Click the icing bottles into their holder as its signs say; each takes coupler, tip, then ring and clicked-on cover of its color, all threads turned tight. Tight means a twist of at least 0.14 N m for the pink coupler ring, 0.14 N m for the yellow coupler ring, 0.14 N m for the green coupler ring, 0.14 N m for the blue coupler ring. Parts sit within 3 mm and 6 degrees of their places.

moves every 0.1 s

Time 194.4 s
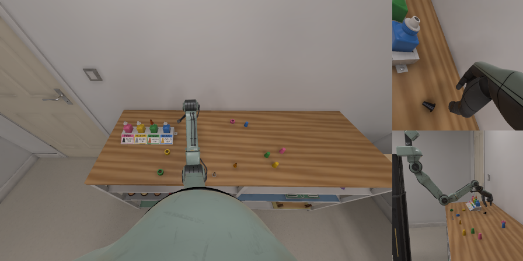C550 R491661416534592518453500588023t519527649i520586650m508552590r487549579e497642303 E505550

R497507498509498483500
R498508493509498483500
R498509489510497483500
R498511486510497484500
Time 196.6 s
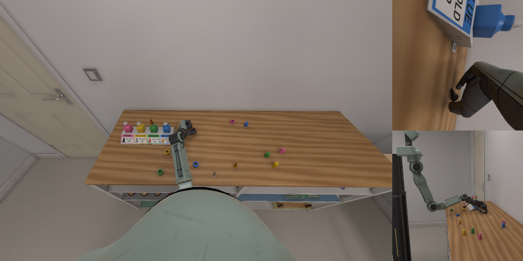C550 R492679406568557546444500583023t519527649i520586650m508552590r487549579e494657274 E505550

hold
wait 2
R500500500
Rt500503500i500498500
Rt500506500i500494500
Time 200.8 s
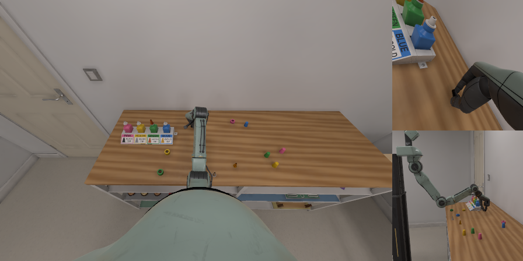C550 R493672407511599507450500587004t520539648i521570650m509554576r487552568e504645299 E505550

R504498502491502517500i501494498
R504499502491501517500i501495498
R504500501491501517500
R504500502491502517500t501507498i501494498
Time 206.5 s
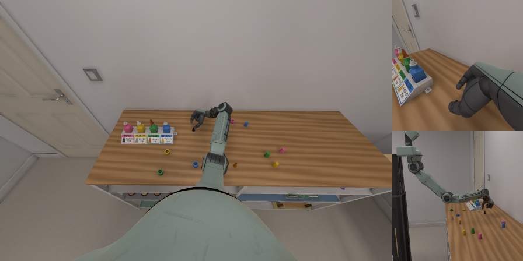C550 R494667407451584477457500590024t519526648i520586649m508552589r487548580e519632313 E505550

R497500499508500483500
R497500499508500483500
R497500499508500483500
R496502498507500483500
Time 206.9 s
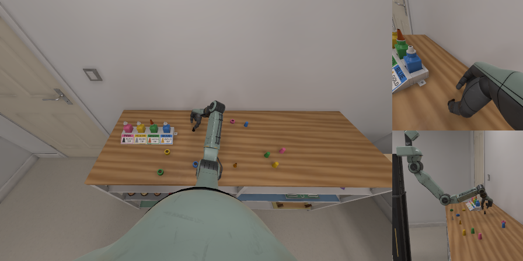C550 R494667407474596489458499591024t519526648i520586649m508552589r487548580e513638307 E505550

R497503499507499483500
R497503499507499485500
R497503499505500488500
R499503499503500493500
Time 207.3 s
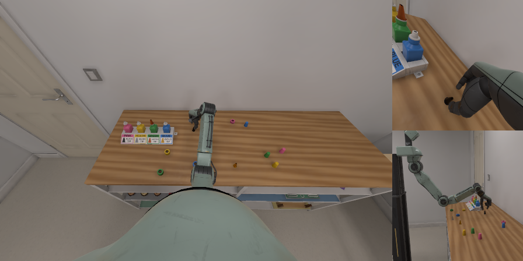C550 R494669407497600498457500590024t519526648i520586649m508552589r487548580e507642303 E505550

R500501500502500497500
R500501500
hold
hold
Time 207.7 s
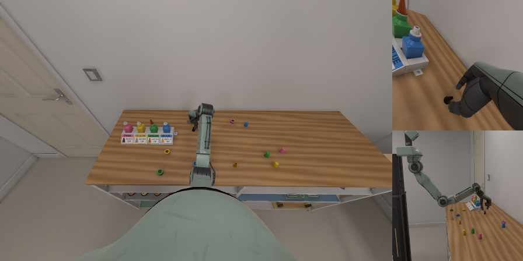C550 R494669407499600500457500590024t519526648i520586649m508552589r487548580e506643302 E505550

hold
hold
R500502500t500504500i500499500
R500505500t500505500i500497500
R500510499500500499500t500505500
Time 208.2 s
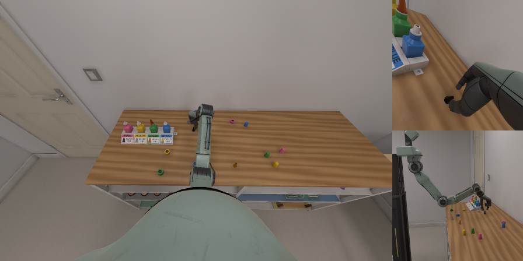C550 R494671407499600500457500590019t520530649i520585649m508552589r487548580e506643302 E505550

R500514499t500504500
R499516499t500504500i500497500
R500515500
R500511500t500503500
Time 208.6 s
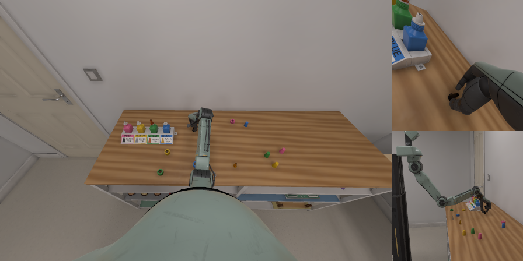C550 R494677407500600500457500590014t520534648i520582650m508552589r487548580e506644300 E505550

R500507500t500503500i500497500
Rt500503500
Rt499503500i500497500
Rt499503500i500497500
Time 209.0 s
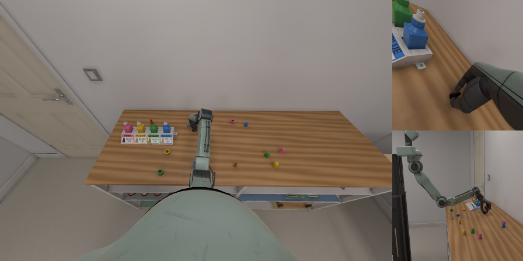C550 R494679407500600500457500590009t519538649i520579650m508552589r487548580e506645299 E505550

Rt500503500i500497500
Rt500504500i500497500
Ri500497500
Rt500504500i500497500
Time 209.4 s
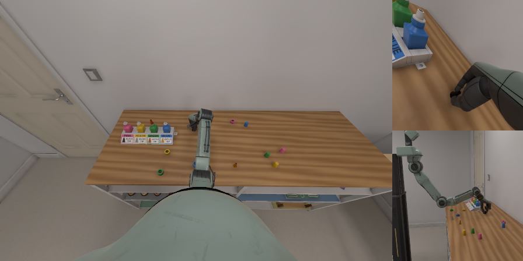C550 R494679407500600500457500590003t519542649i521576650m508552589r487548580e506645299 E505550

Rt500504500i500496500
Rt500500499i500499500
Rt501503499i501496499m500500499r500500499
Rt501507498i501493498m500500496r500500496
Rt501509497i501492497
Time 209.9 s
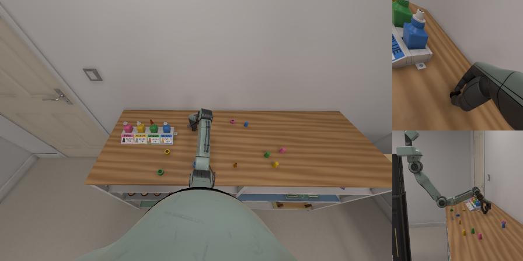C550 R494679407500600500457500590001t520543648i521574650m508552588r487548578e506645299 E505550

Rm500500496r500500496
Rt500509498i501492498m500500496r500500497
Rm500500496r500500497
R500499500t501509498m500500496r500501497
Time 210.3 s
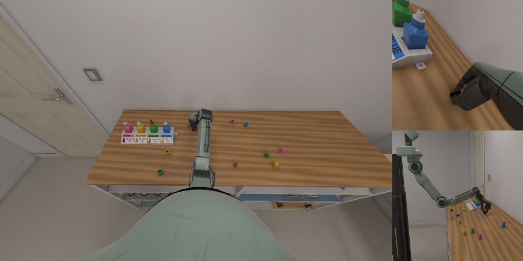C550 R494679407500600500457500590000t519544648i521574650m508553582r487548573e506645299 E505550

R497494499
R494488499i501491497m500500496r500501497
R488481499
R482476499m500501497r500501497
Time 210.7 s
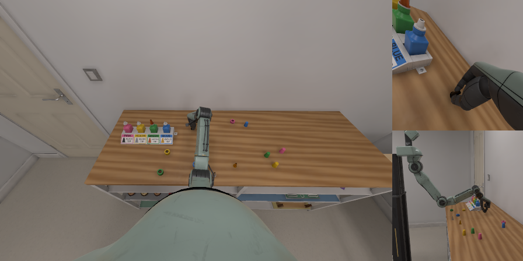C550 R491674407500600500457500590000t519544649i521574650m508553578r487550570e504644300 E505550

R474472498
R468470498
R462468498r500501499
R458468497
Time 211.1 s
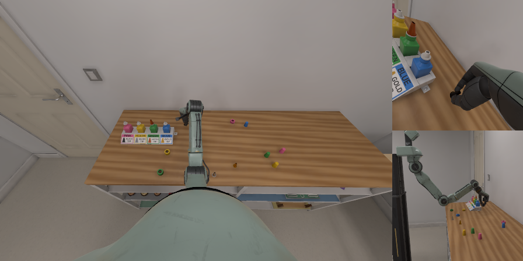C550 R480662406500600501457500590001t519544649i521574650m508554576r487550568e499642304 E505550

R457469496
R457470497
R456473497
R456476497
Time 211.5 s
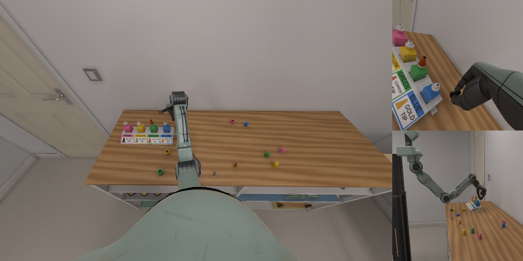C550 R458647404500600500457500590001t519544649i521574650m508554576r487551567e489637308 E505550

R456481496
R456485496
R457489497
R457492497
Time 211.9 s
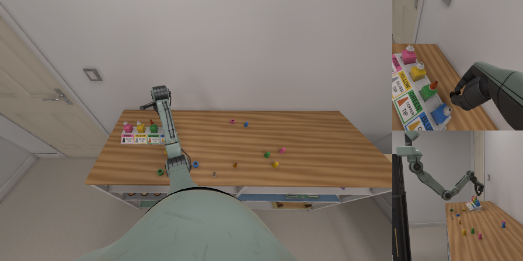C550 R439640402501600500457500590001t519544649i521574650m508554576r487551567e479633311 E505550

R456495497
R457497497
R457498497
R457500496
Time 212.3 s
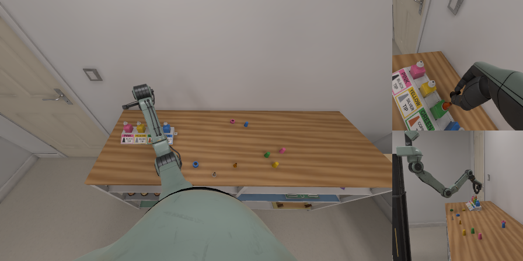C550 R419639401501600500457500590001t519544649i521574650m508554576r487551567e468628311 E505550

R457501496
R456502497
R456503497
R458504496
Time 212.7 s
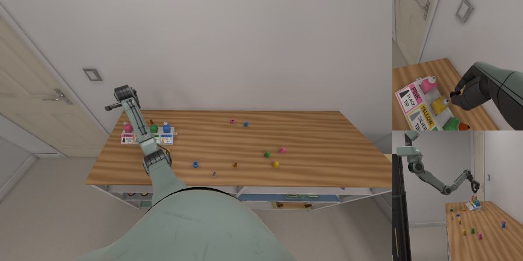C550 R399640399501600500457501590001t519544649i521574650m508554576r487551567e458623310 E505550

R462505497
R467506497
R473506498
R479507499
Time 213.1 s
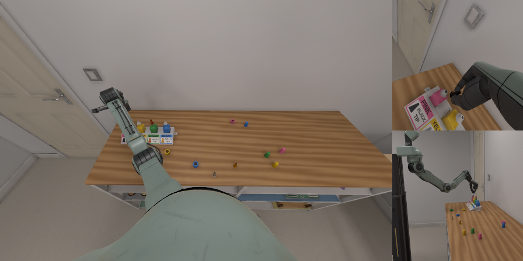C550 R385642397501600500457501590001t519544649i521574650m508554576r487551567e450617309 E505550

R486506499
R493505499
R497502500
hold
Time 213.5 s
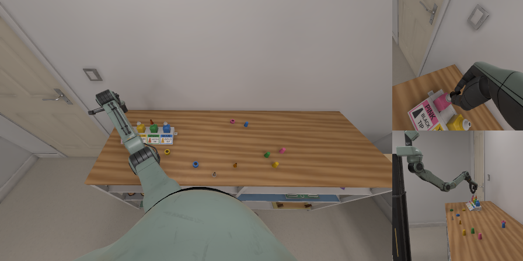C550 R380645397500600500457500590001t519544649i521574650m508554576r487551567e448616309 E505550

R500500500
hold
hold
R500502499
R500504499
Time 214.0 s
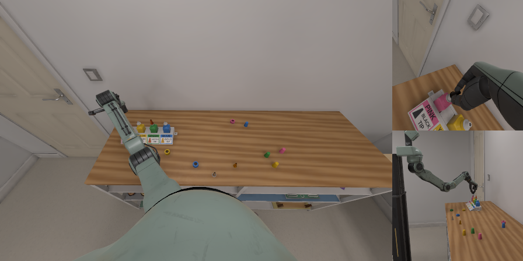C550 R380645397500600500457500590001t519544649i521574650m508554576r487551567e448617309 E505550

R500505500
R500506500
R501507500
R501506500
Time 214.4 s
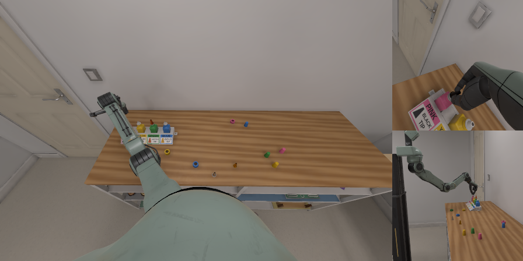C550 R380648397500600500457500590001t519544649i521574650m508554576r487551567e449617308 E505550

R500505500
R500505500
R500506500
R500505500
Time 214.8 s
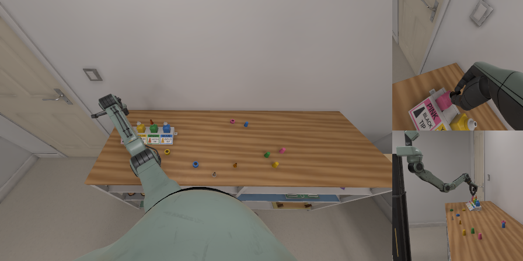C550 R380651397500600500457500590001t519544649i521574650m508554576r487551567e449618308 E505550

hold
hold
Rt502507498i501494499
Rt500502499i500498499
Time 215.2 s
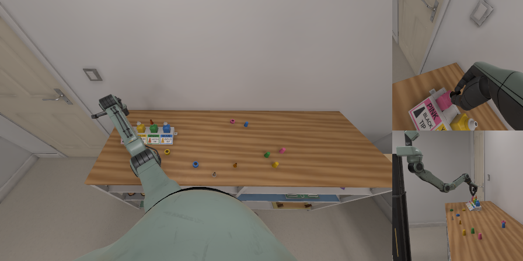C550 R380651397500600500457500590001t520544649i521575650m508554576r487551567e449618308 E505550

Rt500499500i500500499
Ri500500499
Rt500499500i500501500
hold
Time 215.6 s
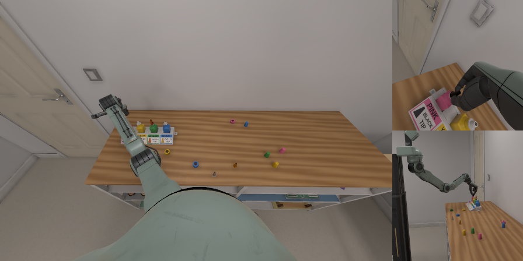C550 R380651397500600500457500590004t519542649i521576649m508554576r487551567e449618308 E505550

Rt500497500i500503501
R500499500t500492500i499507500m500499503r500499504
R500494500t500487500i499510500m500500505r500497507
R500488500t500487500i499510500m500500507r500497508
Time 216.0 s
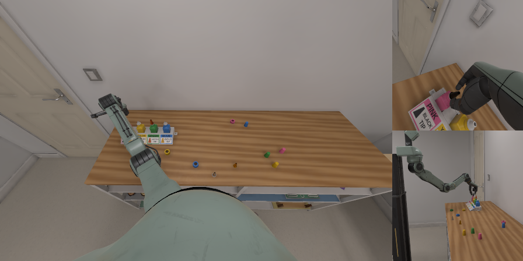C550 R380649397500600500457500590018t519532649i520585650m508553580r487549573e449618308 E505550

R501483499m500500507r500499507
R502481499i499502500m500500507r500500505
R506484498i500499500m500499505
R511488496499501500500i500498500m500500503r500500502
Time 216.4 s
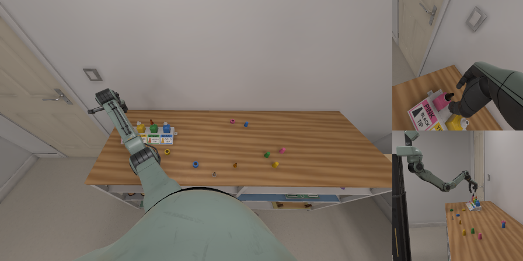C550 R382642396500600500457500590025t519526649i519588650m508552588r487548579e449617309 E505550

R518492494499502500500
R524496492500502500500
R532499490500502500500
R538501487500503500500
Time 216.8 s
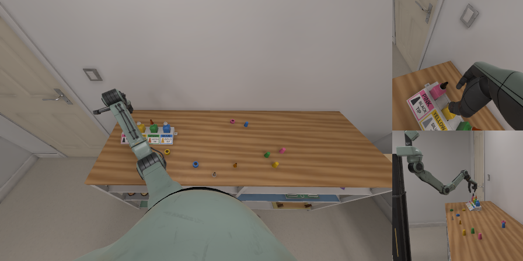C550 R394640392499600501460499592025t519526649i520587650m508553589r487548580e454624307 E505550

R543503485499504500500
R548504483499504499500
R551505483499504499500
R553506482499505499500
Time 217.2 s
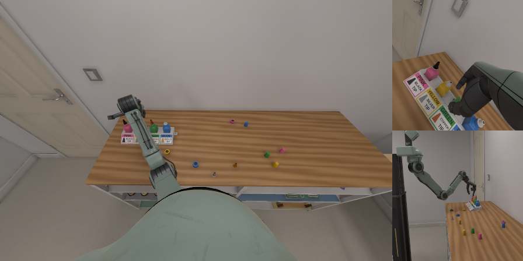C550 R415642385499600501466499594025t519526649i520587650m508553589r487548580e465635301 E505550

R552507482499505499500
R552508482499504499500
R552508482499504499500
R553508482499504499500
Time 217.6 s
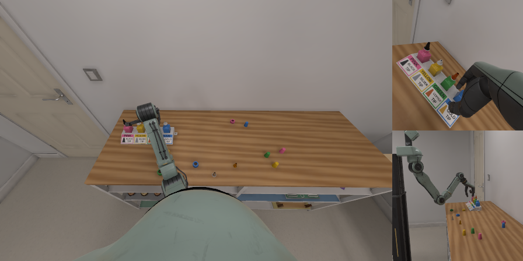C550 R438645377499600501473499596025t519526649i520587650m508553589r487548580e477645293 E505550

R553509482499504499500
R552509482499505500500
R552509482499505500500
R552509482499504499500
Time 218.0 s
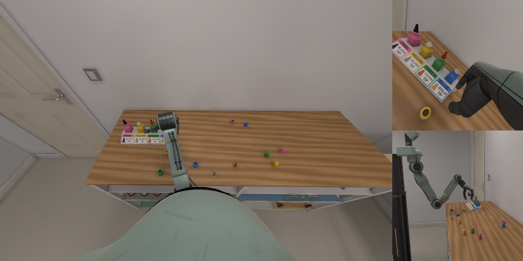C550 R461649370499600500479500598025t519526649i520587650m508553589r487548580e488652284 E505550

R552509483500504499500
R552509483500505499500
R552510482499505499500
R552510482499504499500
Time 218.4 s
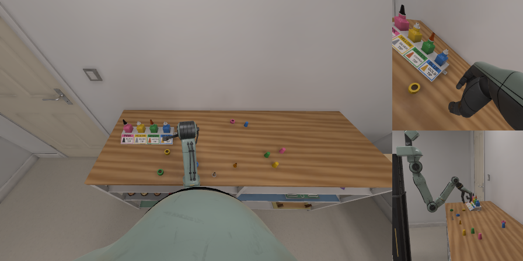C550 R484653362499600500486500599025t519526649i520587650m508553589r487548580e498657274 E505550

R552509482499504499500
R552509482499505499500
R552509482500505500500
R551509482500504500500
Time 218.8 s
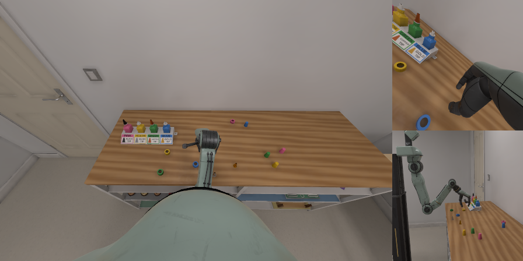C550 R507657354499600500493499600025t519526649i520587650m508553589r487548580e505659265 E505550

R551510483500504499500
R551510483499505499500
R551509482499505499500
R551509482500504499500
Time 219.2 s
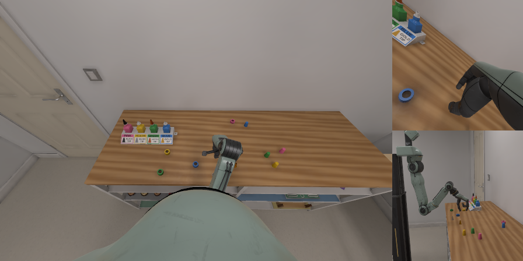C550 R530661347499600500499500600025t519526649i520587650m508553589r487548580e508660258 E505550

R550509483500504499500
R547509484499504499500
R541509486499504499500
R535510488500503499500
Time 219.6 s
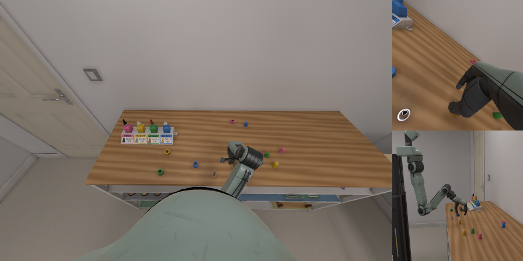C550 R550665340499600500505500600025t519526649i520587650m508553589r487548580e512660256 E505550

R529509490500503499500
R522509492
R515507495
R509506497500501499500
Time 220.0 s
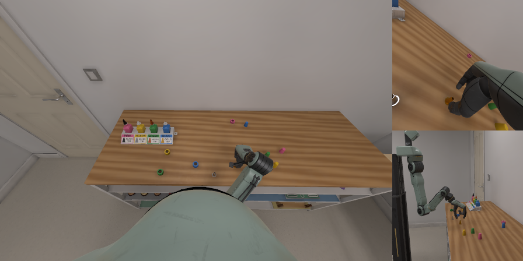C550 R559669337500600500507500600025t519526649i520587650m508553589r487548580e513660255 E505550

R505503499
hold
hold
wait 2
R499502500t500503500i500498500
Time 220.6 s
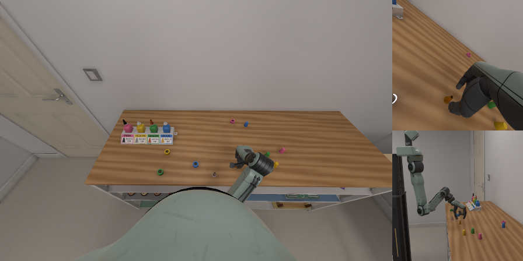C550 R560669337500600500508500600025t519526649i520587650m508553589r487548580e513660255 E505550

R499505500t500505500i500496500
R500510500i500496500
R500514500t500504500i500496500
R500516500t500504500i500496500
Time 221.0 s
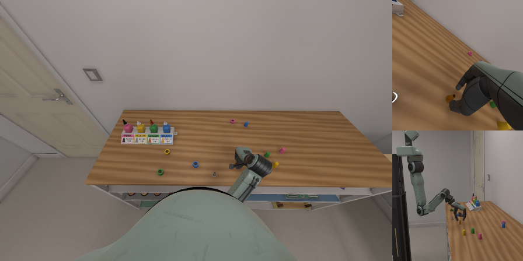C550 R559673337500600500508500600018t519531649i520583650m508553589r487548580e512661253 E505550

R500515500t500504500i500496500
R499512500t500504500i500496500
R500507500t500504500i501496500
R500503500t500504500i501496500
